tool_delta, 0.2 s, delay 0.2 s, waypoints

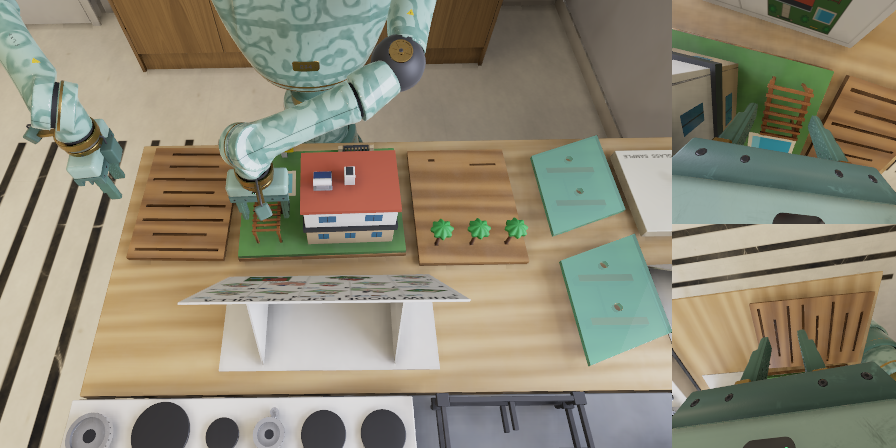R -437 707 496, 0 100 0, -11 0 99, 38. L -158 790 479, 0 100 -1, -100 0 -3, 72. Base. Camera 878, -1 87 49, 100 2 0

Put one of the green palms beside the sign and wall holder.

R499500500 L501498461500500500500 B500500500
